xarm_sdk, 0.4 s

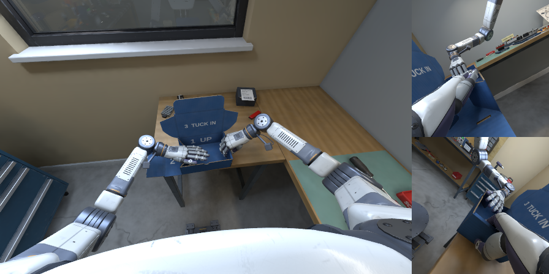R 482 -164 886, -1 20 -98, -11 97 20, 3, tips 17 43 120, 22 60 124, 5 60 124, -13 60 121, -27 61 109. L 445 27 867, -26 -45 -86, 2 88 -47, 28, tips 49 -106 74, 27 -144 96, 5 -154 102, -18 -144 98, -40 -123 85. Base. Head -7 52. Camera 118 -10 1503, 61 -7 -79, -12 -99 0
right.set_servo_cartesian([482.3, -163.6, 885.6, 168.7, 0.7, -173.7])
right.set_gripper_position(23)
right.move_thumb(16.7, 42.7, 120.2)
right.move_index(21.8, 60.3, 124.2)
right.move_middle(4.7, 60.2, 123.8)
right.move_ring(-12.9, 59.9, 121.1)
right.move_little(-27.0, 61.5, 108.6)
left.set_servo_cartesian([444.9, 27.3, 867.4, -151.3, -12.5, 172.0])
left.set_gripper_position(247)
left.move_thumb(48.7, -105.9, 74.2)
left.move_index(27.1, -144.2, 96.4)
left.move_middle(4.9, -153.5, 101.9)
left.move_ring(-17.5, -144.3, 98.0)
left.move_little(-39.8, -122.6, 85.0)
base.move(0.0, 0.0, 0.0)
head.move(-6.7, 52.1)

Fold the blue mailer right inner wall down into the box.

right.set_servo_cartesian([483.2, -159.4, 888.3, 169.4, 0.0, -173.8])
right.set_gripper_position(120)
right.move_thumb(16.4, 35.2, 121.1)
right.move_index(21.7, 66.3, 124.4)
right.move_middle(4.7, 66.0, 124.1)
right.move_ring(-13.0, 66.1, 121.2)
right.move_little(-27.0, 67.4, 109.1)
left.set_servo_cartesian([443.8, 29.2, 851.6, -151.4, -12.9, 171.8])
left.set_gripper_position(283)
left.move_thumb(55.5, -101.3, 78.2)
left.move_index(27.1, -144.4, 96.7)
left.move_middle(4.4, -153.3, 102.1)
left.move_ring(-17.6, -144.5, 97.8)
left.move_little(-40.0, -123.0, 84.7)
